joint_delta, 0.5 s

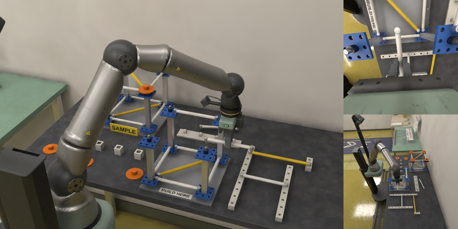R joints 31 28 -21 92 12 61 -146, 414 -390 186, 1 -1 -100, 100 1 1, 11. Torso joints 530. Base. Camera -714 -633 1032, 78 31 -54, 36 -93 -2

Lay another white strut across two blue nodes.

R429317493655427518579489
